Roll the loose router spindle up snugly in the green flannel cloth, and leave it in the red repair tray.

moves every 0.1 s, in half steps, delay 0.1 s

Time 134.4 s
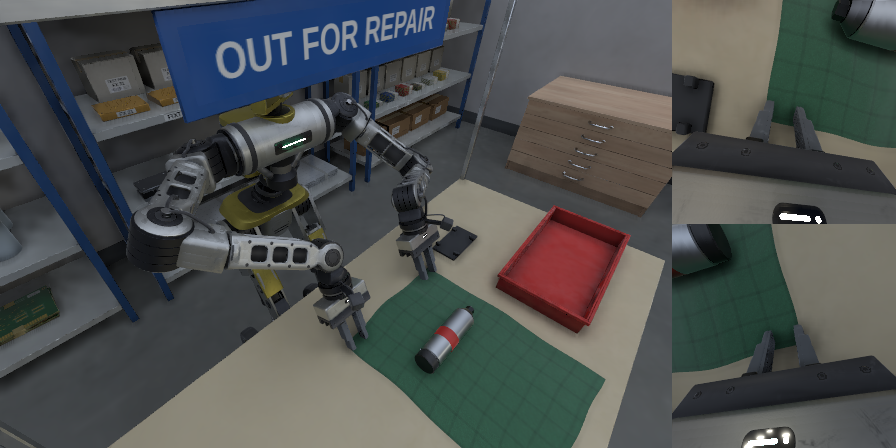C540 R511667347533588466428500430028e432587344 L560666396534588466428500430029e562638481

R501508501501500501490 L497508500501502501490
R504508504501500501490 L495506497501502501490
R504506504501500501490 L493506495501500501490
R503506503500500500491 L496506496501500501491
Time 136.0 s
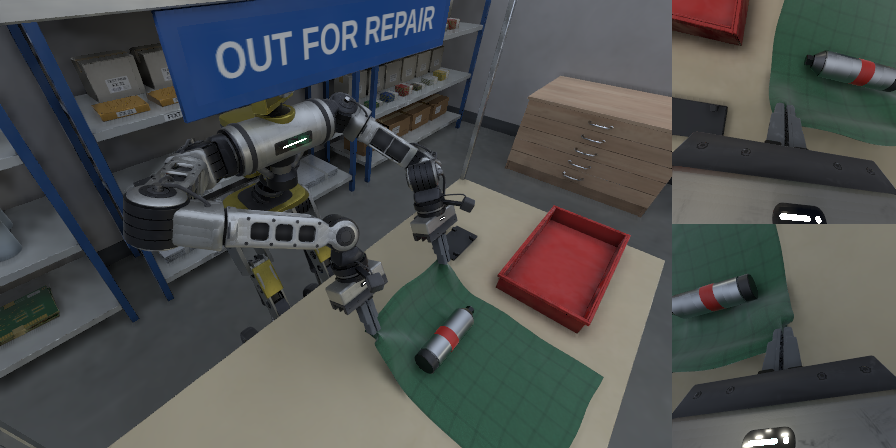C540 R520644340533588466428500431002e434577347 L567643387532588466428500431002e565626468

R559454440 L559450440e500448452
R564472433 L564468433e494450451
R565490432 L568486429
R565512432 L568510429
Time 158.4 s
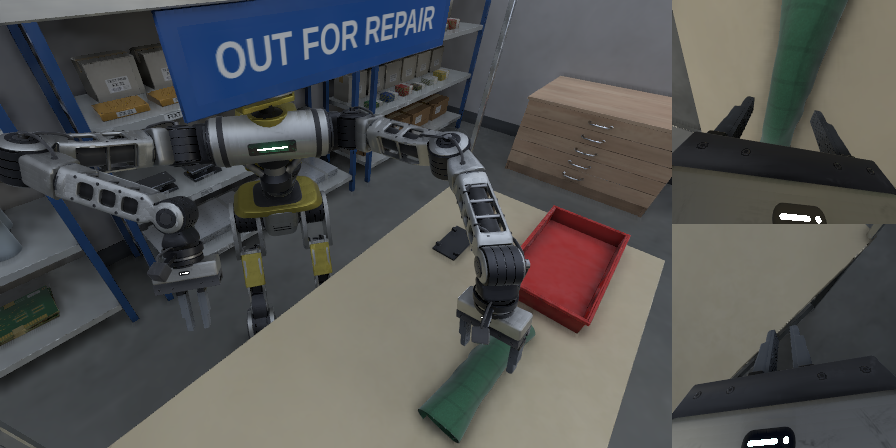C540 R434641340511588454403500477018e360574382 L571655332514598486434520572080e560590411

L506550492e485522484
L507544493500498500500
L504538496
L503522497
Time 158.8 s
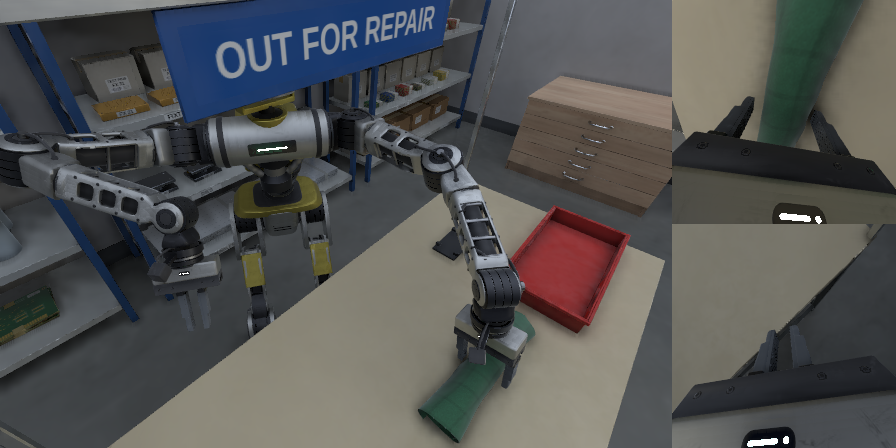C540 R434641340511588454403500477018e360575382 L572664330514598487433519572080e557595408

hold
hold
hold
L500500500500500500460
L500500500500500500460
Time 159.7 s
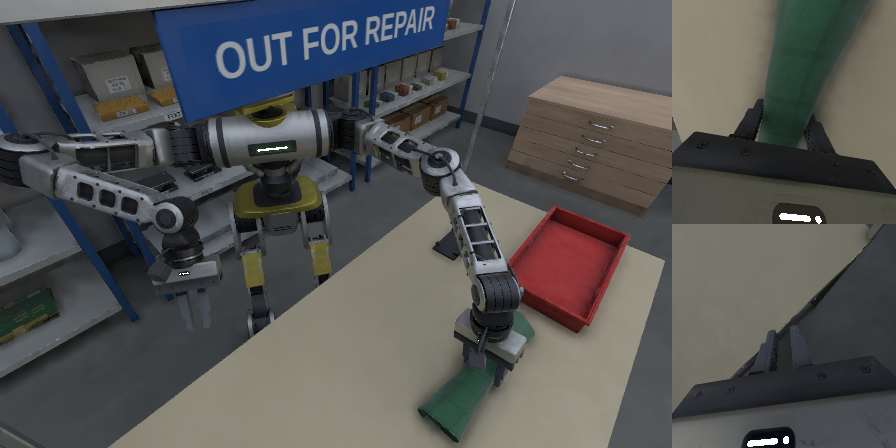C540 R434641340511588454403500477018e360575382 L573665330514598487433519572052e556595408

L499458499
L499448499
L499456499
L500462500
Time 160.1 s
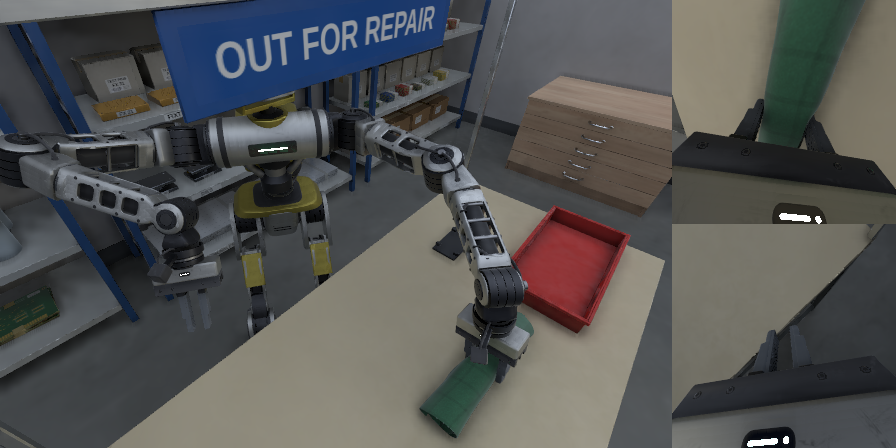C540 R434641340511588454403500477018e360575382 L572659330513598487434519573051e557592408

hold
hold
hold
hold
L497486500
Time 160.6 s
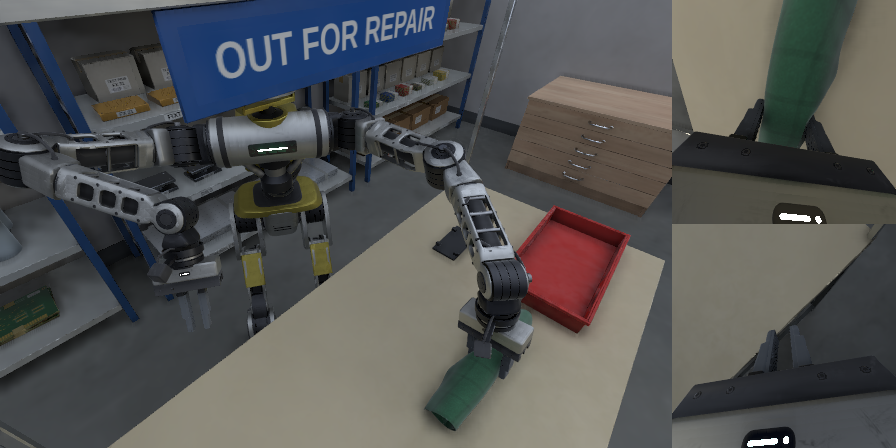C540 R434641340511588454403500477018e360575382 L573657330513598487434519572051e557591409

hold
L497484500
L499486501
hold
hold
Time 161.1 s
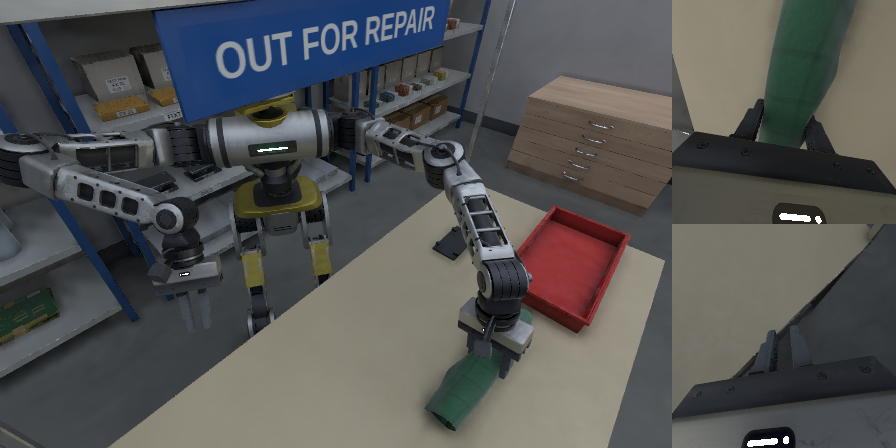C540 R434641340511588454403500477018e360575382 L572657330513598487434519572051e557591409

hold
hold
hold
L499458501
L501428504
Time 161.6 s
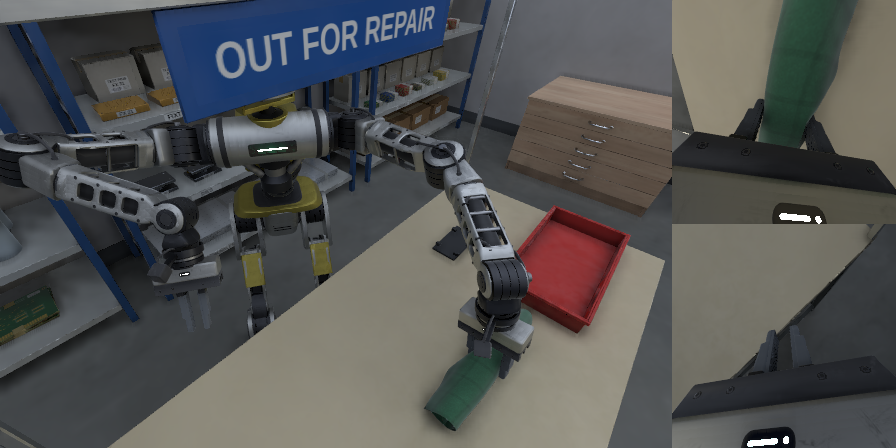C540 R434641340511588454403500477018e360575382 L572656330513598487434519572051e557590409

L516408518499498499500
L535414539e532454539
L556438560e550464560
L569468575e558480571
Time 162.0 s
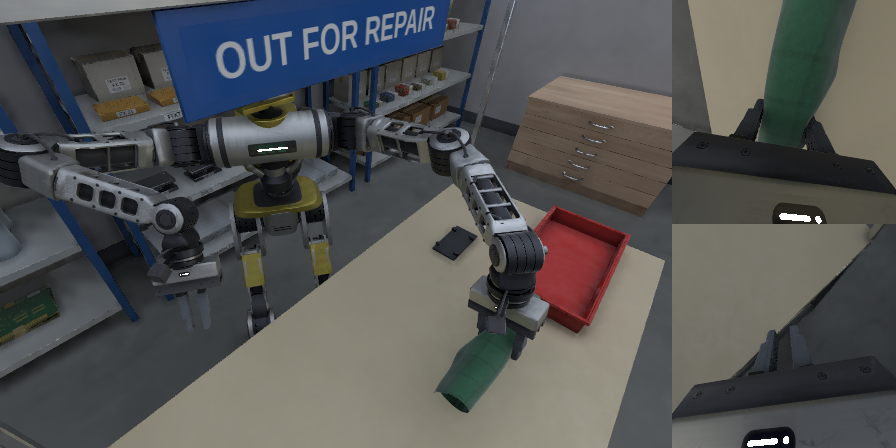C540 R434641340511588454403500477018e360574382 L578641335514598487433519572051e564583417

L576486580499498499500e556490576
L577488578e549496577
L575486578499498499500e542502575
L575488581e535502570
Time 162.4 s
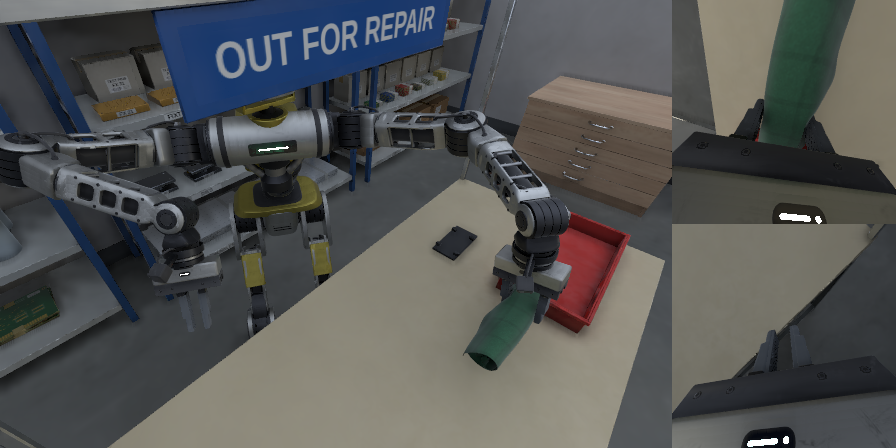C540 R434641340511588454403500477018e360574382 L595640353514598486432520571051e576582433

L576488580500498500500e529504568
L576488580e523506565
L575488578499498499500e520510562
L575488578499498499500e516512558
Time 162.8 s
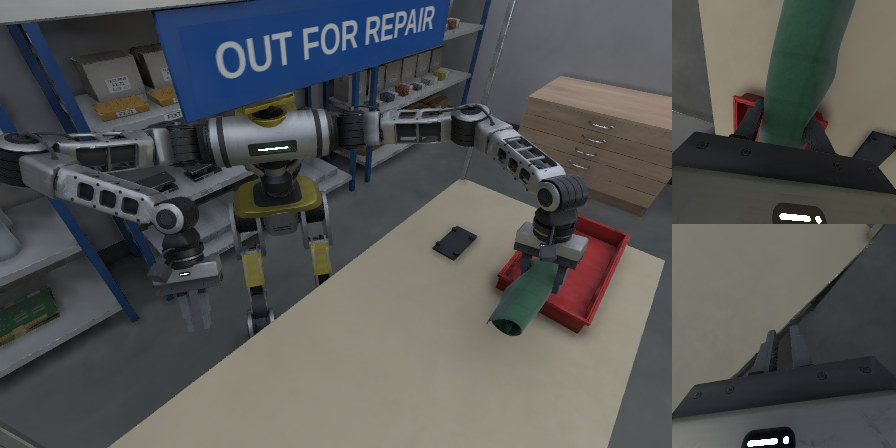C540 R434641340511588454403500477018e360575382 L612640370514598486431520570051e581585448

L576486580499498499500e514512549
L576488580499498499500e510510545
L576488580e508512539
L575490578499498499500e507512529
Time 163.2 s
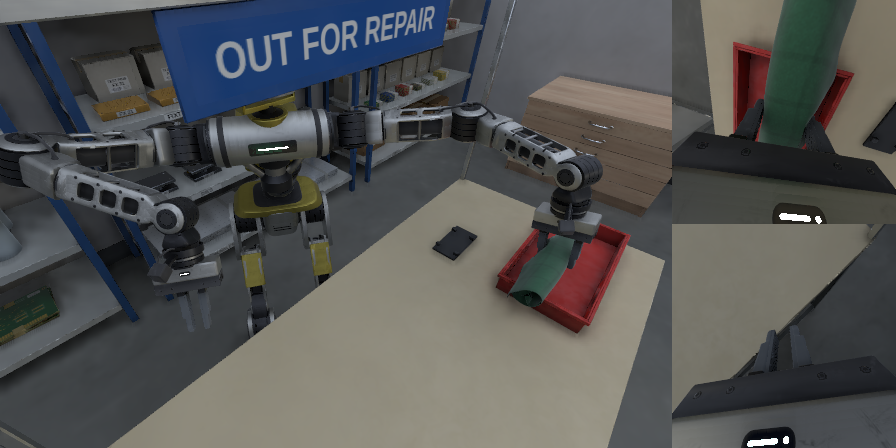C540 R434641340511588454403500477018e360574382 L629640387514598486431520569051e583588458

L572496575e503508521
L564506566e501508513
L541520541500498497500e500508506
L516530515e501508499
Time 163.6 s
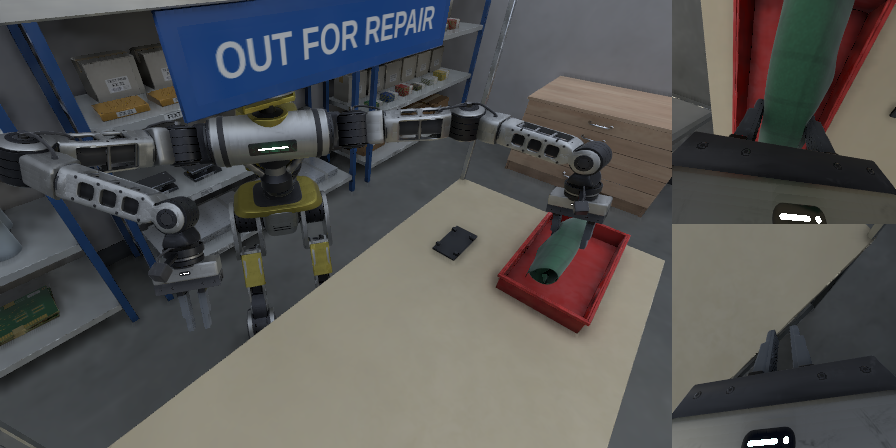C540 R434641340511588454403500477018e360575382 L644642403515598485430521568051e584590461

L501516499e500504497
Le500498497
L497488500
hold
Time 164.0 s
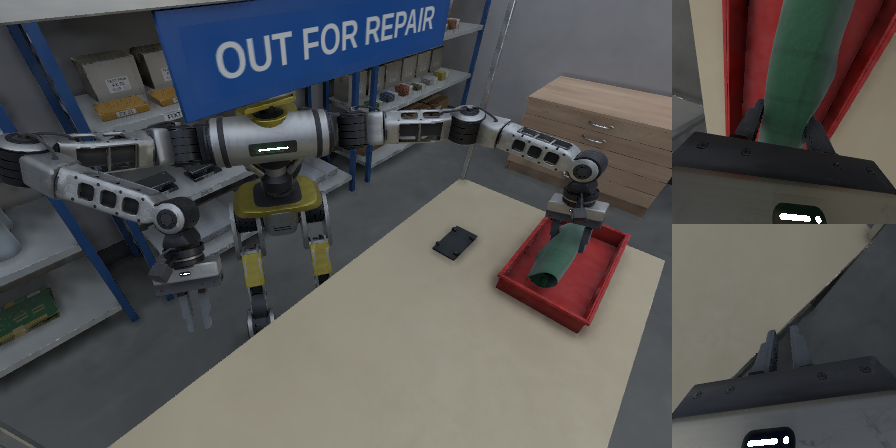C540 R434641340511588454403500477018e360574382 L645647403515598486430521568051e584591460

hold
L499510499
L497532497500502500500
L496544501
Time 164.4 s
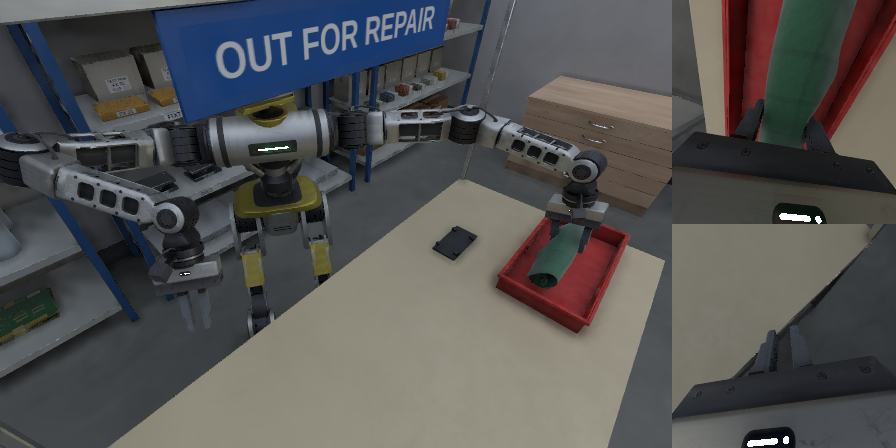C540 R434641340511588454403500477018e360574382 L645651403515598486430521568051e584592460

L496542504
L493534507
L490526506
L494514505
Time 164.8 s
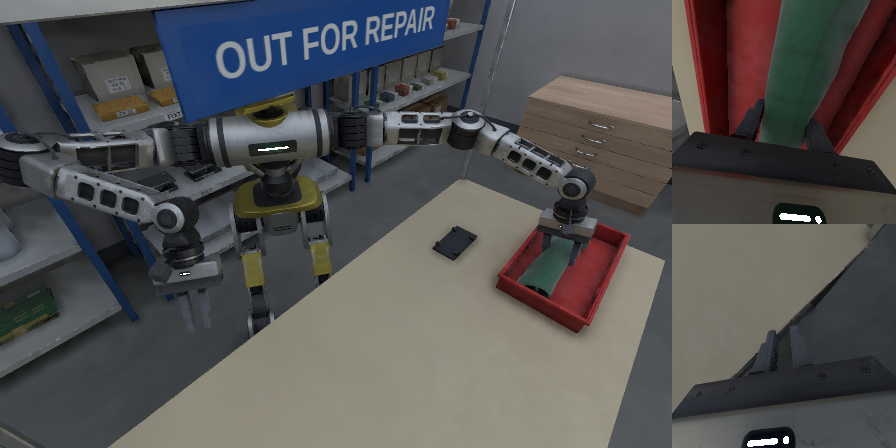C540 R434641340511588454403500477018e360574382 L644662404515598486430521569051e584595461

L498506504
hold
hold
L500494500500500500500
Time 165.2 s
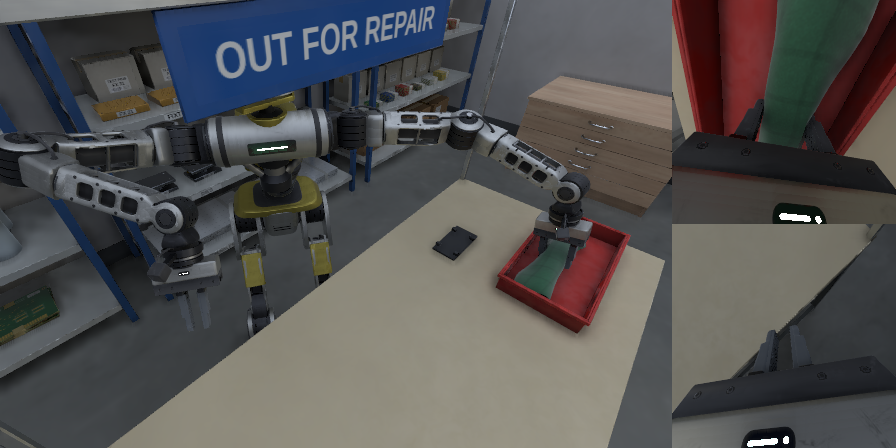C540 R434641340511588454403500477018e360574382 L644662404515598485430522568051e584595461

hold
hold
hold
L499492501
hold
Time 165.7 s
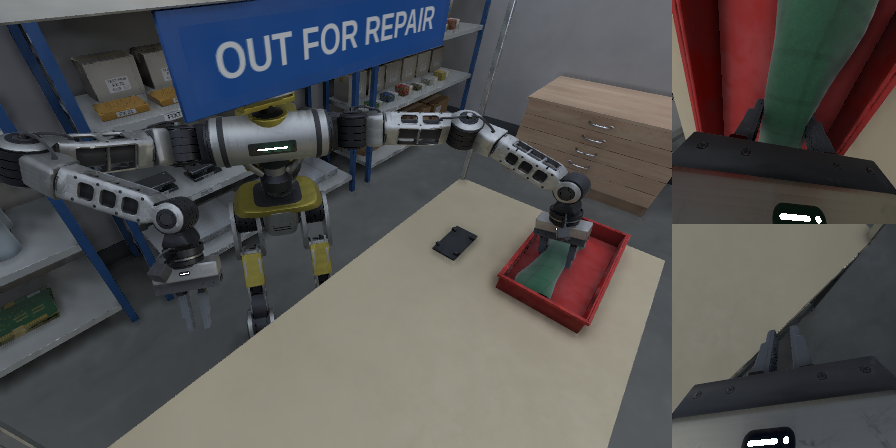C540 R434641340511588454403500477018e360575382 L644662404515598485430522568051e584595461

hold
hold
L499490501
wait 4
L500502500500500500513
L499510501
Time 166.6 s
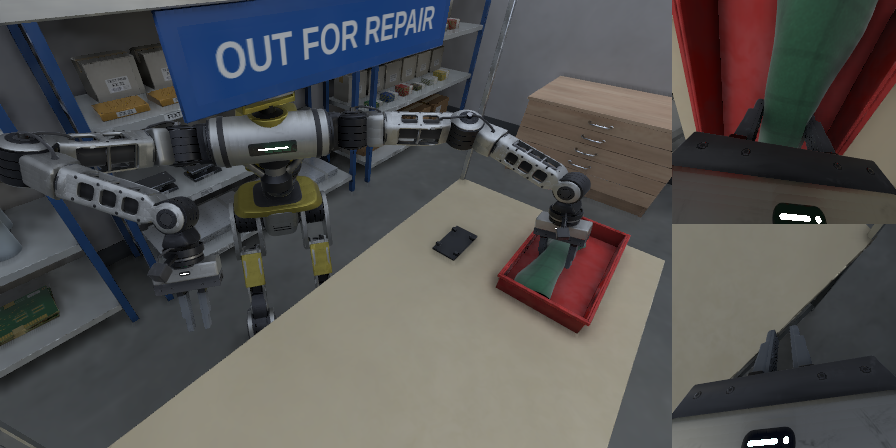C540 R434641340511588454403500477018e360574382 L644662404515598485430522568053e584595461

L498514504
L500510503501500501500
L498490504
L493462507
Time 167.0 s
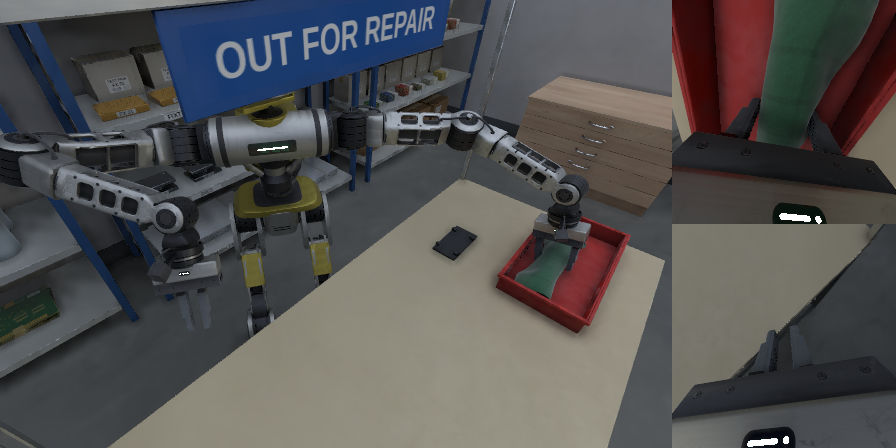C540 R434641340511588454403500477018e360574382 L644664404515598485430521568064e584595461

L490438509
L489424512
L483418517
L474420525
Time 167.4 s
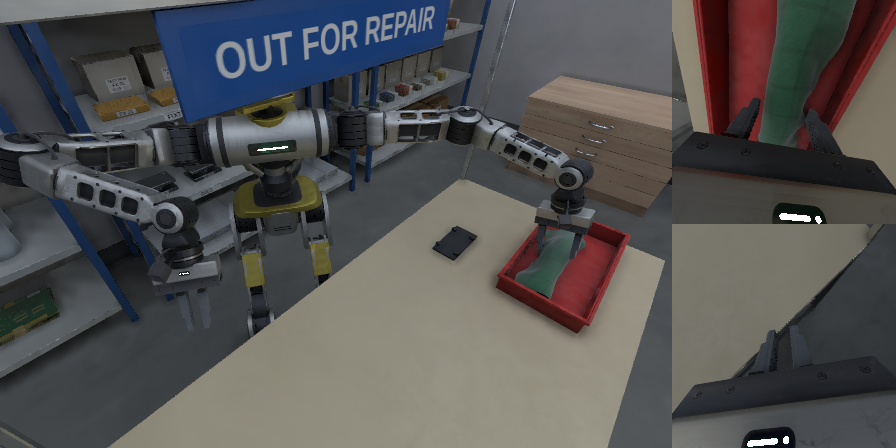C540 R434641340511588454403500477018e360575382 L642650406515598485430521568064e584593469

L462430539
L449446554
L446464556
L455480548
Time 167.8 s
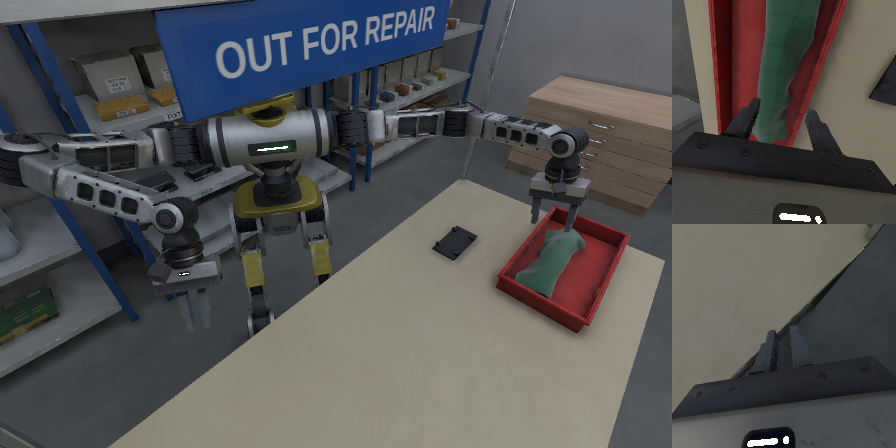C540 R434641340511588454403500477018e360574382 L633636416515598485430522568064e582598483

L470490532
L486496515
L496500504
hold
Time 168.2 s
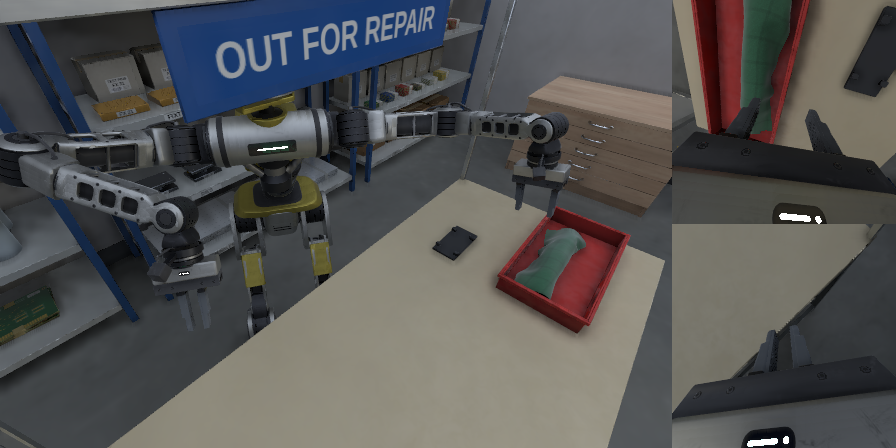C540 R434641340511588454403500477018e360574382 L627633421515598485430521568064e581601487

hold
hold
hold
L500502497
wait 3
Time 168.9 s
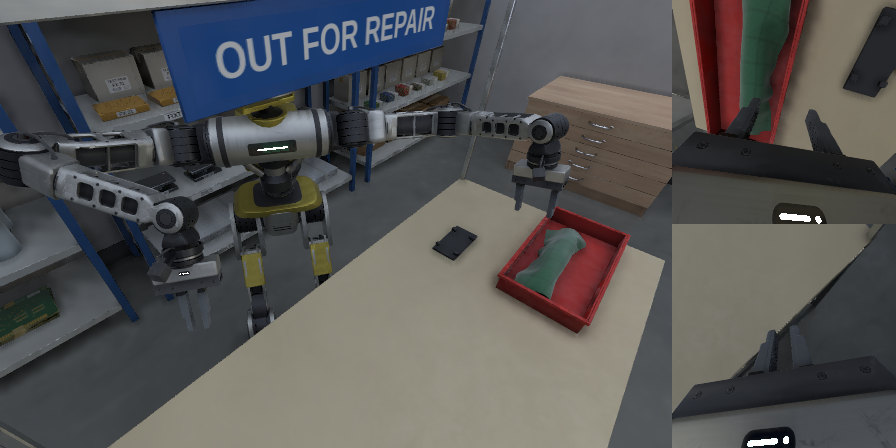C540 R434641340511588454403500477018e360574382 L627634421515598485430521568064e581600487

hold
hold
hold
hold
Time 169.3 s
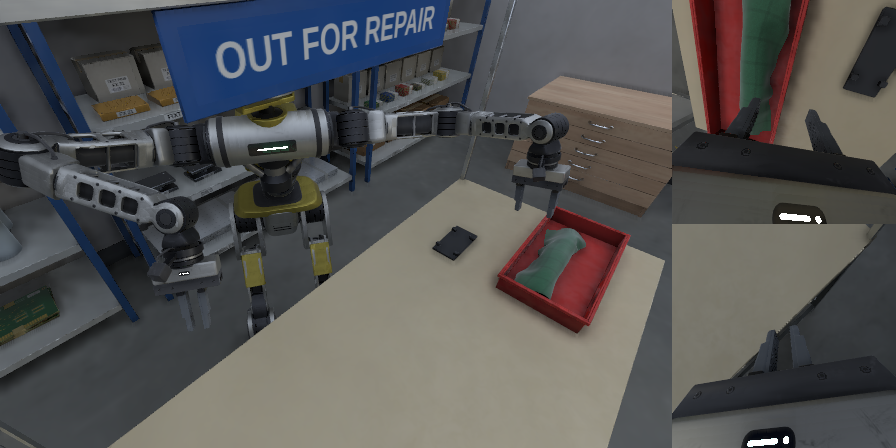C540 R434641340511588454403500477018e360574382 L627634421515598485430521568064e581600487

hold
hold
hold
hold
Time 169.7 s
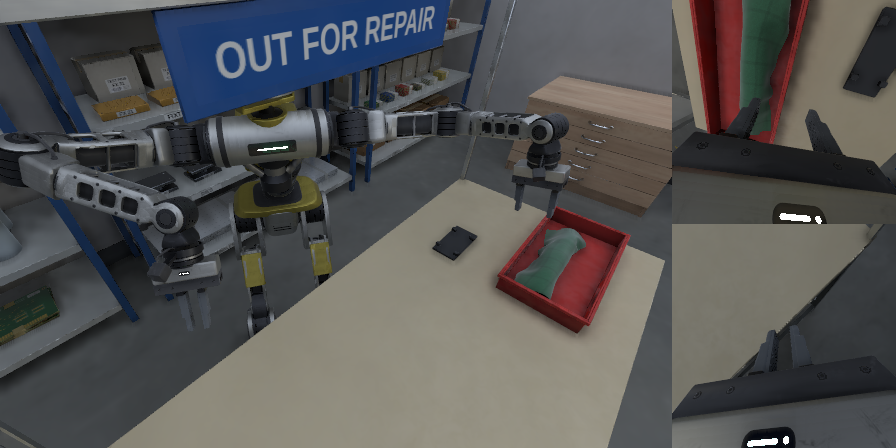C540 R434641340511588454403500477018e360574382 L627634421515598485430521568064e581600487

done
